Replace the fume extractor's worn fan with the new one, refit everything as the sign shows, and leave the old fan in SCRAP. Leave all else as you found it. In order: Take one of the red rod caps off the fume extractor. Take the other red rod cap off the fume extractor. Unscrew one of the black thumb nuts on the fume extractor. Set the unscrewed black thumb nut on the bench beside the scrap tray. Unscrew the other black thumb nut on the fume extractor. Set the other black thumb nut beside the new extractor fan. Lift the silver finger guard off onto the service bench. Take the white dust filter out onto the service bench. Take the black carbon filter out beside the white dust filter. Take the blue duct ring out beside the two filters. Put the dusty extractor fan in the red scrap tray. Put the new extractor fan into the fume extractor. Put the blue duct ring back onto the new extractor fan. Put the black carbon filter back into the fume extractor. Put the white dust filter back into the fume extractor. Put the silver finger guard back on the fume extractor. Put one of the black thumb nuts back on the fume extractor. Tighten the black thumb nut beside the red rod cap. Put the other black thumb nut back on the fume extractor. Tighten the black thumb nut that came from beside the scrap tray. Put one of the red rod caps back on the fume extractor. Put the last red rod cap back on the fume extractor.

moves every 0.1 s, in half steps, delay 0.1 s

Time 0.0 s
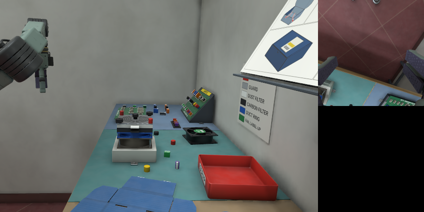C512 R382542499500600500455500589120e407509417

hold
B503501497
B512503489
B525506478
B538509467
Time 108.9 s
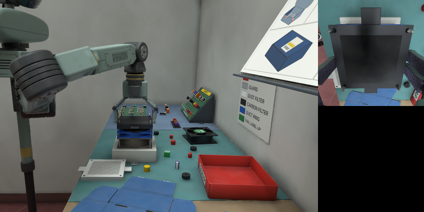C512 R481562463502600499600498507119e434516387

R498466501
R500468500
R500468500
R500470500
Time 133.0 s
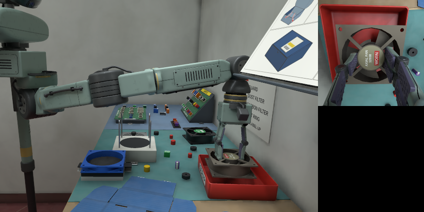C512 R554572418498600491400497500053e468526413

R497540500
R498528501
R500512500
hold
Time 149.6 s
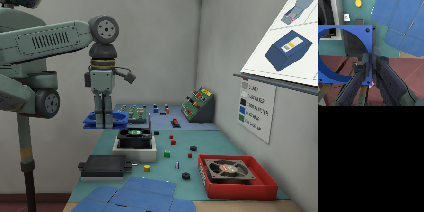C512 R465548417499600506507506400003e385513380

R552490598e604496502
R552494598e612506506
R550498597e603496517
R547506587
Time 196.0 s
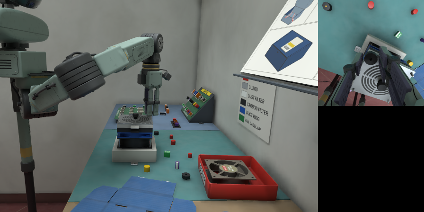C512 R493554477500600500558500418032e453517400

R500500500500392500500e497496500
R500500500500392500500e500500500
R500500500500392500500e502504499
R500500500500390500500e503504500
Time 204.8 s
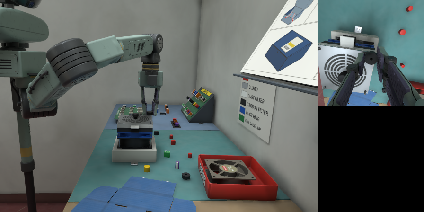C512 R493554477500600500599500512024e448509400

R503498500500612500500e498496501
R503498500500612500500e501500502
R503498500500612500500e500498500
R503498500500612500500e500498500
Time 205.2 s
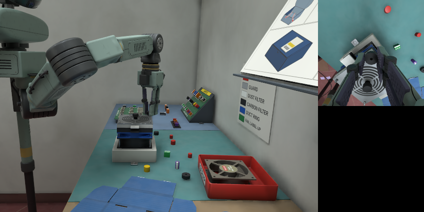C512 R493554477500600500577500436024e448509400

R502498499500612500500e500500500
R502498499500612500500e502504499
R502498499500612500500e502504499
R502498499500614500500e504506499
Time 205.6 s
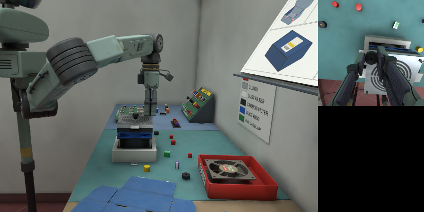C512 R493554477500600500506500400024e448509401

R502498499500612500500e498498501
R502498499500612500500e500502500
R502498499500612500500e497498500
R500498497500612500500e499498498
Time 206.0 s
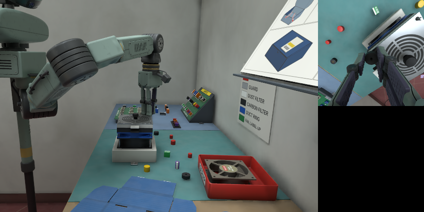C512 R493554477500600500432500427024e449509401

R500498497500614500500e490480503
R500498497500612500500e492486503
R499498498500606500500e491484504
R500498500498566501500
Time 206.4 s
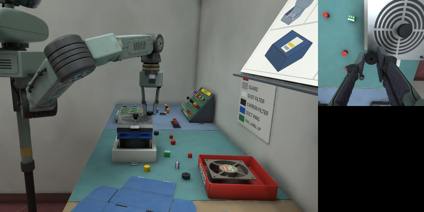C512 R493554477500600501400500500024e447507401

hold
hold
R499498498500500500500
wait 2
R500498500500454500510
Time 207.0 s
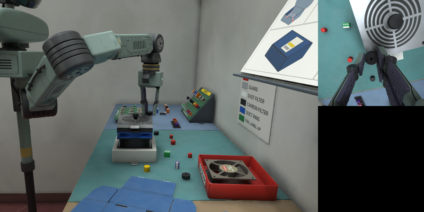C512 R493554477500600500402500520024e446505401

R500498500500408500508e527546493
R500500500500386500500
R500502500500388500500
R500500500500388500500
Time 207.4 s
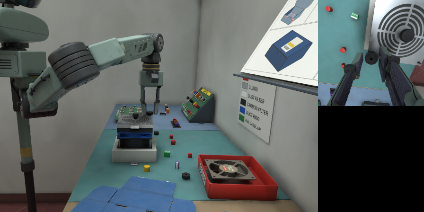C512 R493554477500600500405500468032e450512400

R500500500500390500500e511520502
R500502500499388498500e500500500
R500500500499386498500e500498500
R500498500500386500500e497494500
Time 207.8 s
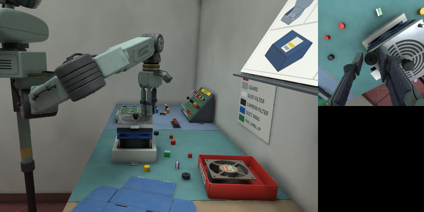C512 R493554477500600500457500410032e453517400

R500500500500388500500e498498501
R500500500500388500500e498498501
R500500500500388500500e503506500
R500500500500388500500e503502500
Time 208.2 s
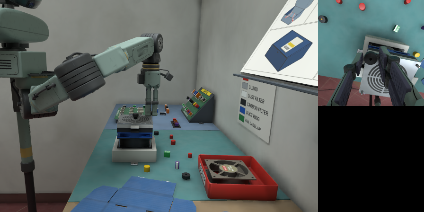C512 R493554477500600500537500407032e453517400

R500500500500386500500e500498500
R500500500500388500500e500500500
R500500500500388500500e497496500
R500500500500386500500e500500500
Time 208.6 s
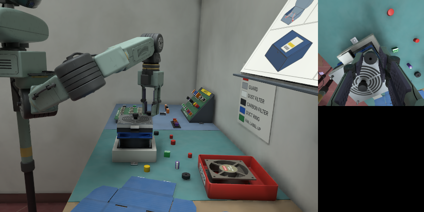C512 R493554477500600500593500464032e453517400

R500500500500386500500e497496500
R500500500500386500500e503506500
R500500500500386500500e503504500
R500500500500390500500e500498500
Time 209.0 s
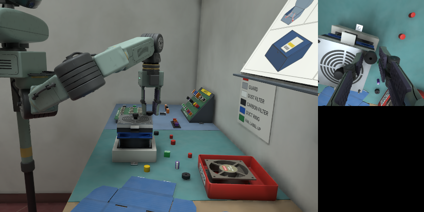C512 R493554477500600500589500545032e453517400

R500500500500386500500e500500500
R500500500500388500500e497496500
R500500500500388500500e498496501
R500500500500388500500e497496500
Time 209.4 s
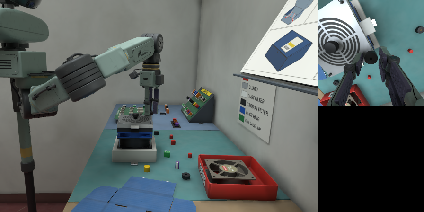C512 R493554477500600500529500596032e453517400

R500500500500390500500e503506500
R500500500500388500500e503504500
R500500500500404500485
R500500500500478500500e497494500
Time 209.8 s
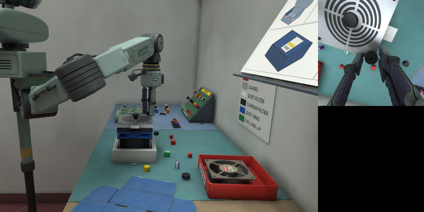C512 R493554477500600500450500587032e453518400

R500500500500560500500
R500500500500604500500
R500498500500614500500
R500498500500612500500e481464504
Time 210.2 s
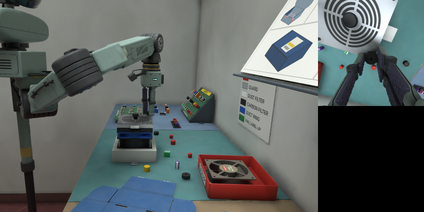C512 R493554477500600500470500596024e451513400

R500498500500612500492e491484501
R500498500500610500500e500500500
R501498502500614500500e503504500
R501498502500614500500e498496501
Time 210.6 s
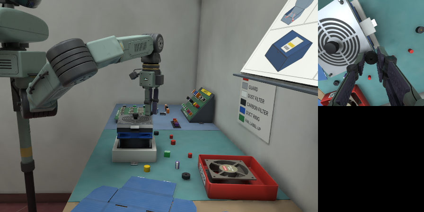C512 R493554477500600500548500588024e449509400

R501498502500612500500e501500502
R501498502500614500500e498496501
R503498500500614500500e501498502
R503498500500614500500e501498502
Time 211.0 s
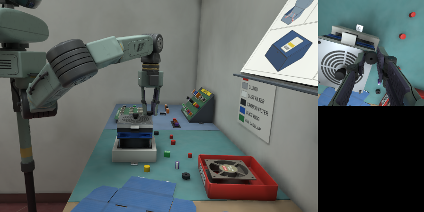C512 R493554477500600500597500524024e448509400

R503498500500614500500e500496503
R503498500500614500500e501500502
R503498500500614500500e500496503
R503498500500614500500e501498502
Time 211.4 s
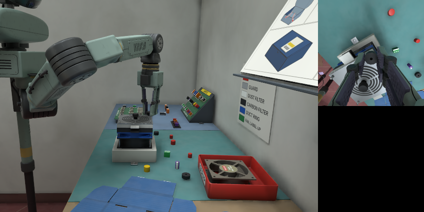C512 R493554477500600500584500446024e448509400

R503498500500612500500e507508500
R502498499500614500500e503504500
R502498499500614500500e500500500
R502498499500614500500e500502500
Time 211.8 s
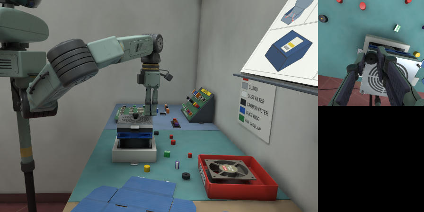C512 R493554477500600500518500402024e449509400

R502498499500612500500e498496501
R502498499500612500500e500500500
R502498499500612500500e497496500
R502498499500614500500e498498501
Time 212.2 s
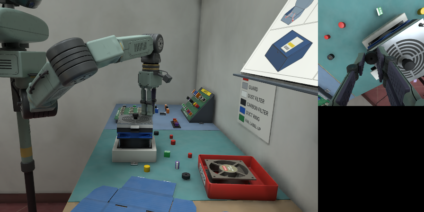C512 R493554477500600500440500420024e448509400

R502498499500612500500e494488502
R500498497500614500500e496492501
R500498497500606500500
R499498498500568500500e489480505
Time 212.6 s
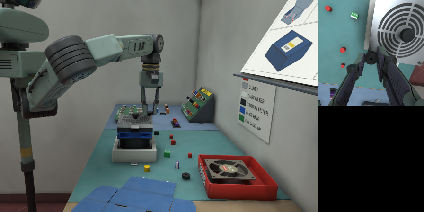C512 R493554477500600501401500489024e448507400

R500498500
R500498500498504501500
hold
R500498500500492500510
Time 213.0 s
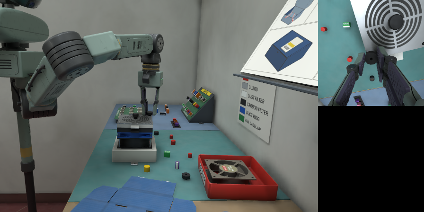C512 R493554477500600500402500519024e446505401

R500498500500454500508
R499498498500412500500
R500502500500390500500e531554495
R500502500500386500500
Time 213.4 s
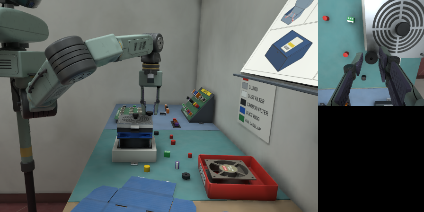C512 R493554477500600501401500487032e448509400

R500500500497386500500e521534502
R500500500499386498500e511516502
R500500500500386500500e500498500
R500500500500384500500
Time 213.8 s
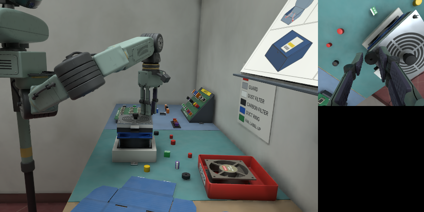C512 R493554477500600500442500418032e453517400

R500500500500386500500e501502502
R500500500500386500500e500500500
R500500500500386500500e498496501
R500500500500386500500e498496501
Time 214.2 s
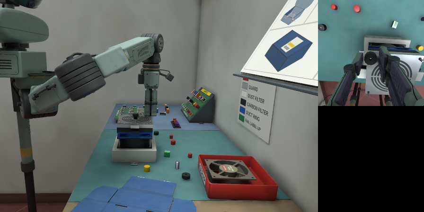C512 R493554477500600500523500403032e453517400

R500500500500384500500e500500500
R500500500500386500500e497496500
R500500500500384500500e500500500
R500500500500386500500e500498500
